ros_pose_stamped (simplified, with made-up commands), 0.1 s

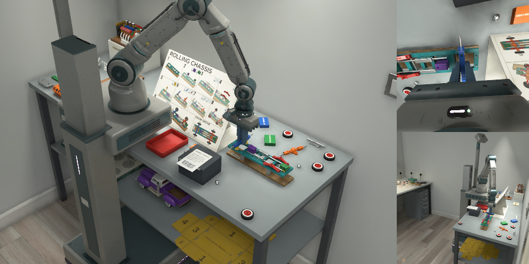R 269 -404 78, 0 0 -100, 3 100 0, 11. Base. Camera -931 -1278 1134, 61 56 -57, 68 -74 0
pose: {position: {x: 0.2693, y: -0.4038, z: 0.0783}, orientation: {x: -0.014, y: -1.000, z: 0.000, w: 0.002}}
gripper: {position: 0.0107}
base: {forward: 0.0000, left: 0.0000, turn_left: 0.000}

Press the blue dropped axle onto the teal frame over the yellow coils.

pose: {position: {x: 0.2686, y: -0.4032, z: 0.0792}, orientation: {x: -0.014, y: -1.000, z: 0.000, w: 0.002}}
gripper: {position: 0.0237}
base: {forward: -0.0001, left: 0.0000, turn_left: 0.000}
